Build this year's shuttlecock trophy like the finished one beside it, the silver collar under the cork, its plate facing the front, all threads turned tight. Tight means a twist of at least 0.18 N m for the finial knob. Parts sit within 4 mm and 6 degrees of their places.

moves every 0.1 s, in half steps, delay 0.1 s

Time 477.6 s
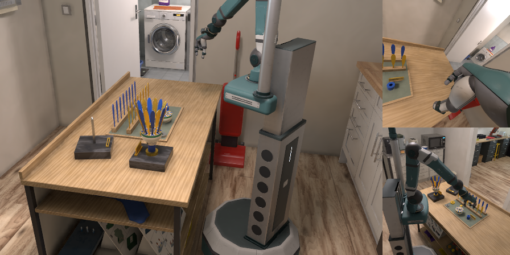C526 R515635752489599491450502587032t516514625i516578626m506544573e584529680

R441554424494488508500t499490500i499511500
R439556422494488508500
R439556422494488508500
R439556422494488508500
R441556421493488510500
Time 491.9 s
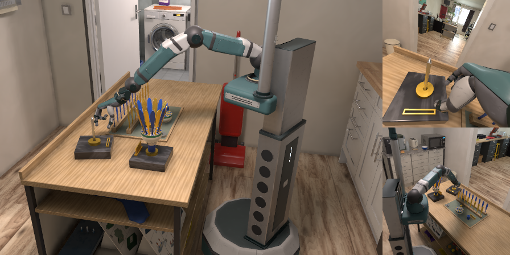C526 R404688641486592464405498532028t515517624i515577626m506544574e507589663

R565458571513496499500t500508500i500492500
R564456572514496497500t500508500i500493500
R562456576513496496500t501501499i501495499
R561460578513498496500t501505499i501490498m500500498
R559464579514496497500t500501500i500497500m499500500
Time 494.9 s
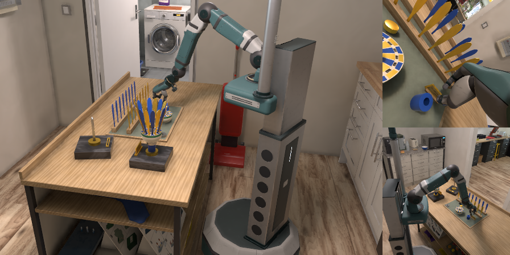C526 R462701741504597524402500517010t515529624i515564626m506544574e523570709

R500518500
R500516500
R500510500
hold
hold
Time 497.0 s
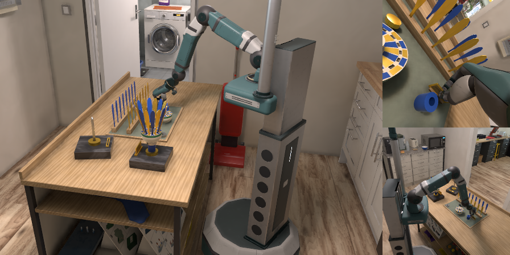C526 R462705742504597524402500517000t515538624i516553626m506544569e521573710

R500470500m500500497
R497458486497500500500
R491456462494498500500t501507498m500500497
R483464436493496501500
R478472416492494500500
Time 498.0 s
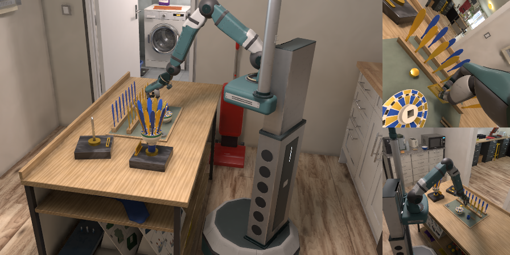C526 R453690711501599513401499510000t515538624i516553626m506545562e523561695

R472470396489494500500
R474470398490492501500
R474472398489494503500
R472474396489494503500
R469478396490494501500
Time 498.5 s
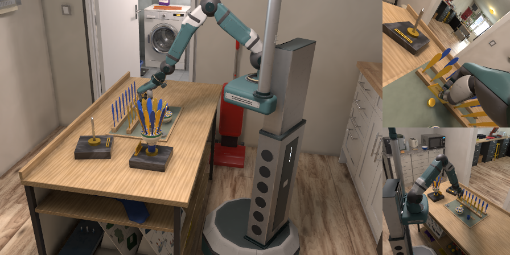C526 R446683684499600503400499505000t515538624i516553626m506545562e524557682

R462484397490494501500
R457490400490494501500
R448498403489496500500
R439504408490496498500
R435512413492496500500
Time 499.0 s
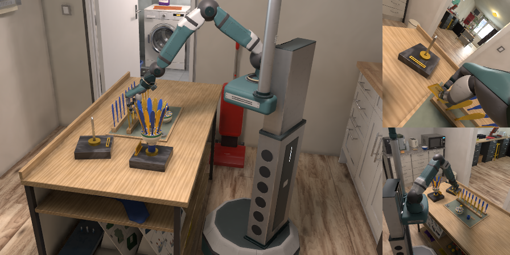C526 R434680658499600494400499500000t515538624i516553626m506545562e522560671

R432514418492498500500
R431514420493498501500
R432514418493496501500
R439514422
R449516433496498501500
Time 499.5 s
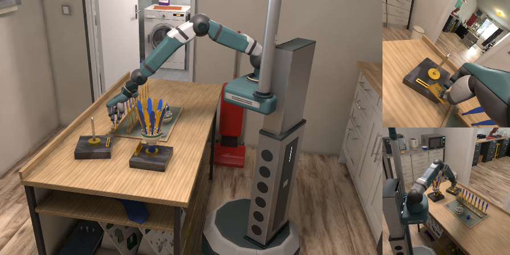C526 R416684636500599488400500497000t515538624i516553626m506545562e513575661

R466524453496498501500
R483532477
R493526493
R499512499
hold
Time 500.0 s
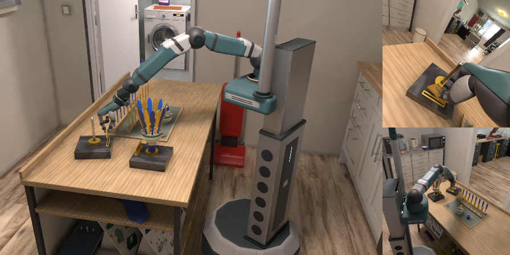C526 R409690627500599486400499495000t515538624i516553626m506545562e509588657

R501500501499500501500
hold
hold
R500504500499502504500
R501510501496502507500
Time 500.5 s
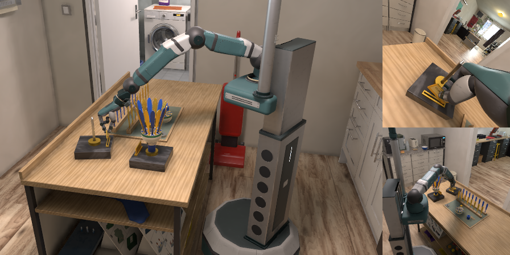C526 R409690627499599485400498496000t515538624i516553626m506545562e509588657

hold
hold
hold
R499502501499500501500
R499504501
R500504503
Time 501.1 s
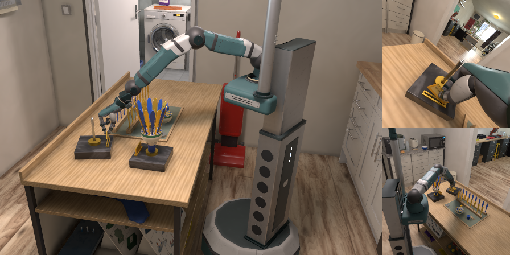C526 R409692628496599484400495497000t515538624i516553626m506545562e509588657

R501504501
R501504501500500500500
R501504501
R501504501
R503504500
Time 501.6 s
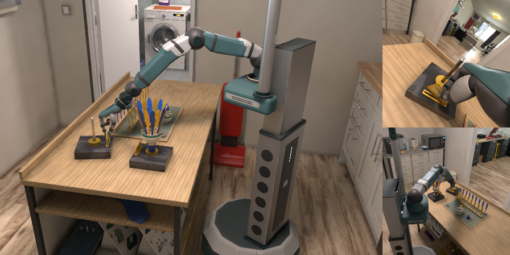C526 R409693628495599484400495497000t515538624i516553626m506545562e508589657

hold
hold
hold
R499506501
R497512503
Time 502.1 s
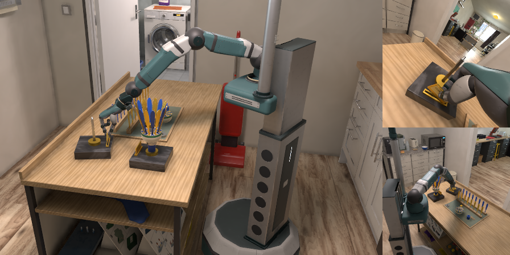C526 R410694628495599484400495497000t515538624i516553626m506545562e508589657

R500512503
R503510500
R501508499
R501510499
R501510499
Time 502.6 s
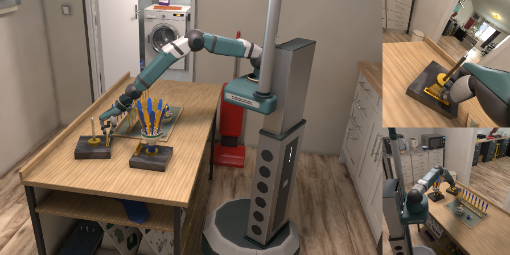C526 R410696628495599484400495497000t515538624i516552625m506545562e508591657

R501508499
R501508496
R501510496
R501508496499500501500
hold
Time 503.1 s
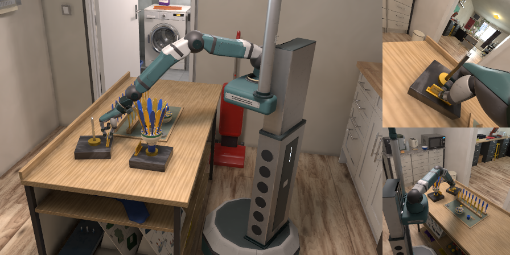C526 R410698627495598483400495497000t516538624i516552625m506545562e507593656

hold
hold
Rt501506498i501494498
Rt500502499i500498499
Rt500499500i500501500
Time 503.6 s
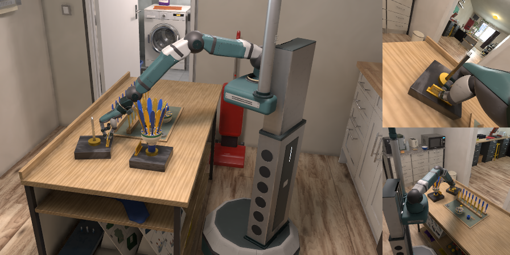C526 R410698627495598483400494497000t516538624i516552625m506545562e507593656

Rt500497500i500503500
Rt500495500i499505500
Rt500493500i499509499m500499505
Rt500497500i499507500m500499504
Rm500499508
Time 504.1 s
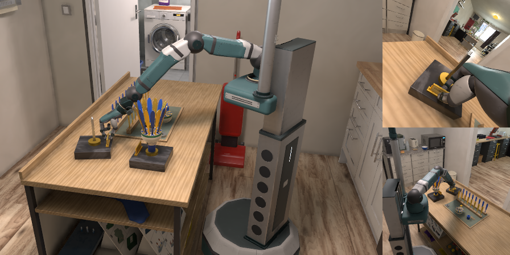C526 R410699627495598483400494497003t516533624i516558625m506545563e507593656

R500496500m500500505
R500480500
R501464504499502499500i500499500m500500502
R510458519499506499500m500500502
R519464534496510499500t500493501i500506500m500500502
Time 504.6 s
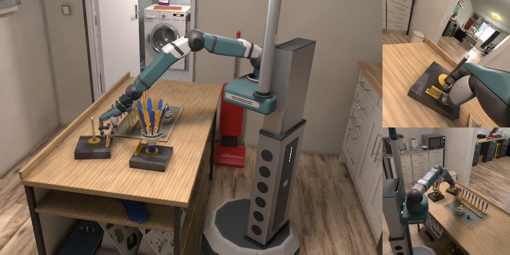C526 R410695627495598483400494498006t516532624i515562625m506544571e508590656

R539480554493516498500t500486501i500514500m500500502
R557496570490520498500m500500502
R572502575487522501500
R581502572489522503500
R584500569489522503500
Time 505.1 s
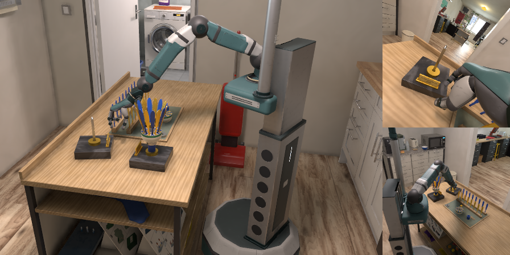C526 R422690641492597476401495513025t516519625i515575625m506544574e513576663

R581498569489522503500
R574498576490524504500
R568498582490524504500
R558498589491526503500
R551498593491528503500
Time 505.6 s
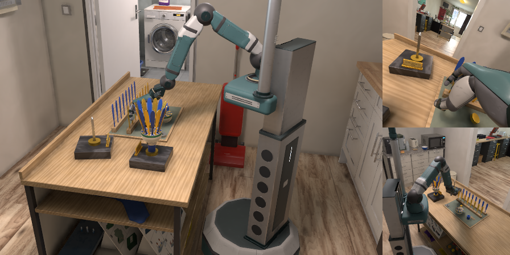C526 R442690660482593469406493535027t516518625i515576625m506544574e518565672

R545500598493528501500
R541502600494528500500
R538502603494528500500
R536504601496528501500
R535504602494528503500
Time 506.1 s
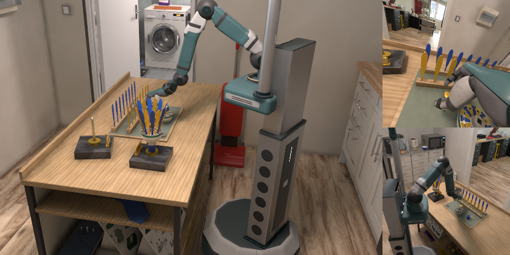C526 R454689685472591468418495558027t516518625i515576625m506544574e521561684

R538504603496530501500
R536504604496530501500
R538506603496530501500
R538506603496530501500
R536506601496528501500
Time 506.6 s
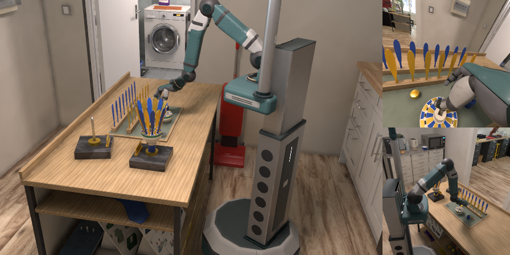C526 R463690711462588472437497577027t516518625i515576625m506544574e525561698

R535510597496528501500
R534516587496524501500
R524528563499518501500
R515536536499510501500
R507526516
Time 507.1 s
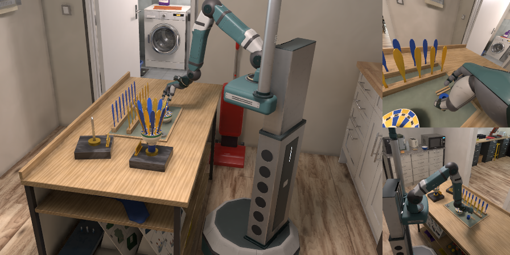C526 R471694734455587478456500590027t516518625i515576625m506544574e528565711

hold
R503500503
hold
hold
hold
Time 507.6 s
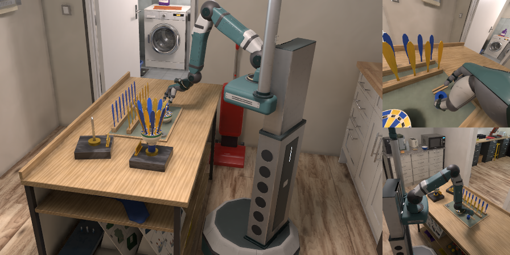C526 R472698736455587479457500590027t516518625i515576625m506544574e526568713

R500514500
R500526500
R499528501
R499522501
R500520500
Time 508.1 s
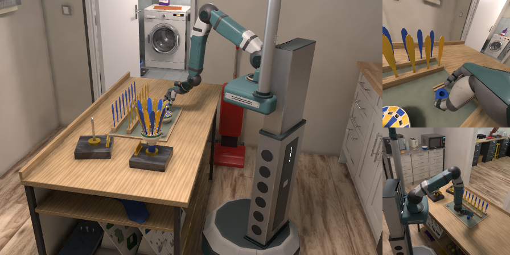C526 R471702736455587479457500590027t516518625i515576625m506544574e525571714

R501518499
R500512500
hold
hold
Rt500507500i500495500
hold
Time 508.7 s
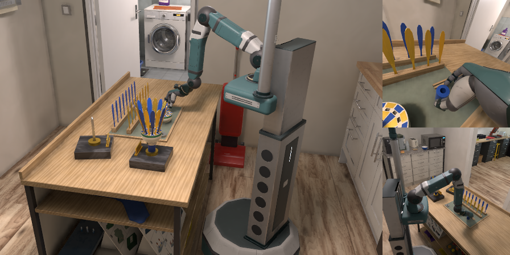C526 R471706736455587479457500590027t516518625i515576625m506544574e523575715

Rt500507500i500495500
Rt500506499i500495500
Rt500506499i500495500
Rt500501500i500499500
Rt500505499i500494499m500500499
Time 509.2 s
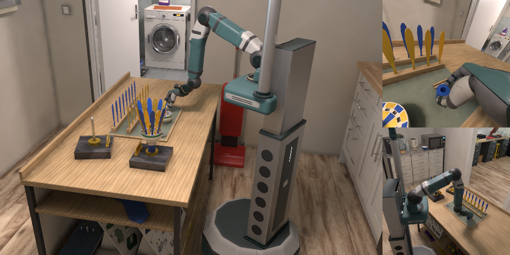C526 R471705736455587479457500590016t516526625i515570626m506544574e523575715

Rt500511497i501490497m500500497
Rt501514496i502487496
Rm500500497
Rt501514497i501487497m500500497
Rm500500497
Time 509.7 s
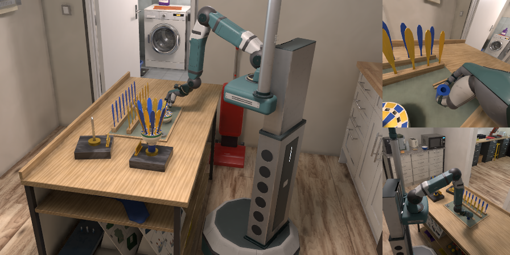C526 R471706736455587479457500590014t515527624i516569625m507544571e523575715

Rm500500497
R500496500
R500480500i502486497m500500497
R499462496
R489452480500496500500m500500497
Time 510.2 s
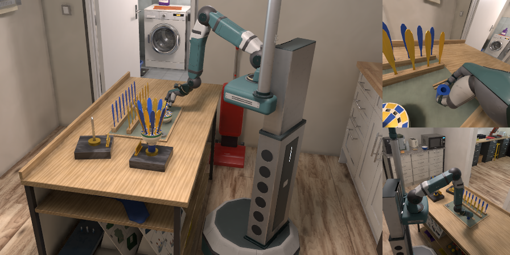C526 R471704736455587479457500590014t515528625i515569625m507544567e524573714

R478450460500490500500
R464450437500484500500
R456454420499482499500m500501498
R453454414497480500500
R452454413499480501500
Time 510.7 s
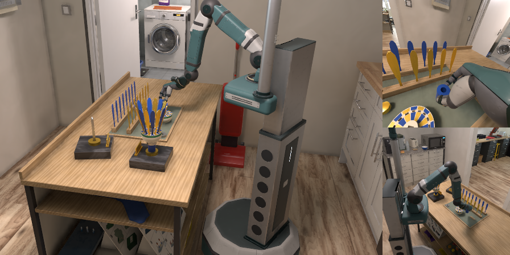C526 R465691724457587474448500586014t515528625i515569625m507544564e526563704

R452452413499480501500
R452450413497480500500
R452450413499480499500
R451450414500480500500
R448452414499482501500
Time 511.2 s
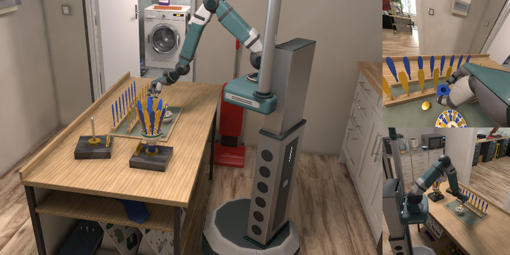C526 R452679701463586466434501575014t515528625i515569625m507545562e529554691

R446456413499482501500
R445460411499482501500
R444462413500482500500
R441466413500482500500
R438472413500484500500
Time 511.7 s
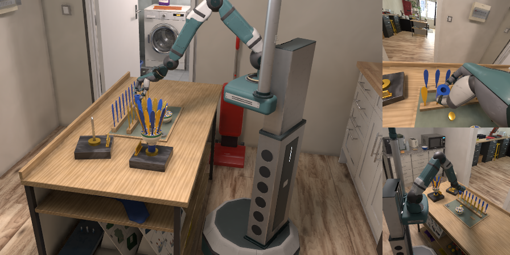C526 R438667679469586460422501563014t515528625i515569625m507545562e530552680

R437478414500484500500
R434480417499486501500
R431486417499486501500
R429490418500486500500
R429492418501486501500
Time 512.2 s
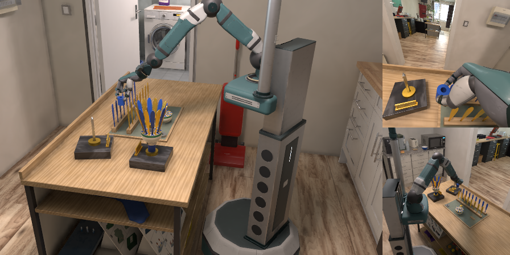C526 R421662656475586456414501551014t515528625i515569625m507545562e524557671

R428492419500488503500
R429490421500488503500
R432488424500490500500
R440490430500490500500
R453498443500492503500
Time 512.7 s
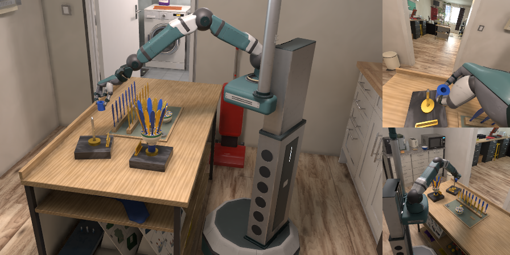C526 R402659635481587454409501541014t515528625i515569625m507545562e515571663

R472514466t500513496
R488524487
R497518497
hold
R500500500
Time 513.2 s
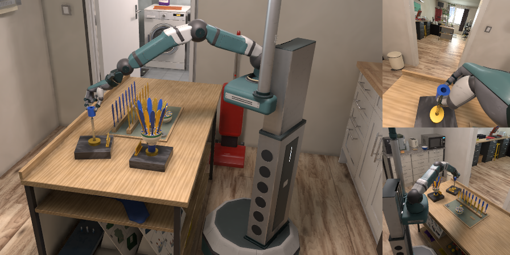C526 R395663627482587454407500537014t515527624i515569625m507545562e511581659

hold
hold
hold
R501502499
R501508499
R500510500501500501500
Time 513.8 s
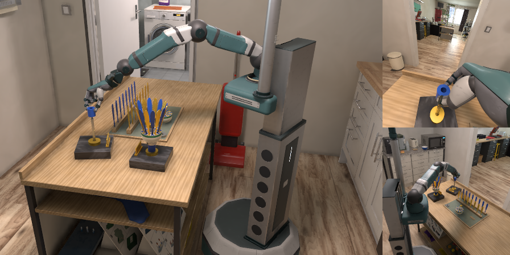C526 R395663626481587453407500537014t515527624i515569625m507545562e511581659

R500510500500498503500
R500510500
R501510499
R500510500500500500500
R501510501
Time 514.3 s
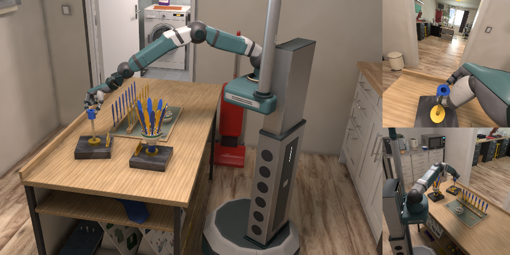C526 R395666626481586454407499537014t515527624i515569625m507545562e510583659

R501510501
R500510500
hold
hold
hold
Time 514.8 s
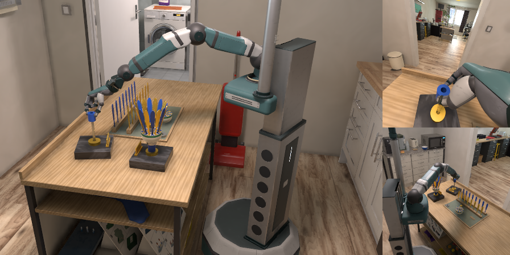C526 R395668626481586454407499537014t515527624i515569625m507545562e509585659

R501514501
R501532501
R500548500
R500556500
R503564500
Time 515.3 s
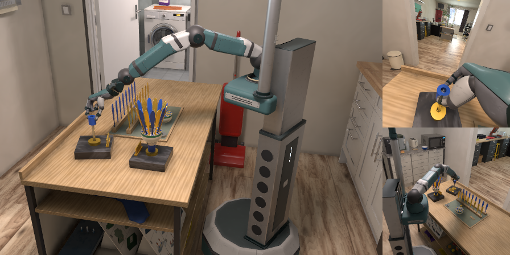C526 R395674626481586454407499537014t515527624i515569625m507545562e508588659

R501564501
R500560500
R500552500
R501540501
R501526501
